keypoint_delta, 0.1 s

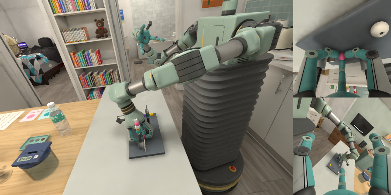R 6 115 837, 35 7 -94, -93 -13 -35, 142, tips 0 -82 147, 71 41 147, -71 41 147. L -57 473 437, 34 92 -20, -10 24 97, 16, tips 0 16 132, 14 -8 132, -13 -8 133. Base. Camera 492, -5 51 86, 99 11 0

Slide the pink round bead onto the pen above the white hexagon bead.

R500500500 L500500500501499494500502505t500496500i496503500m500501500 B500500500
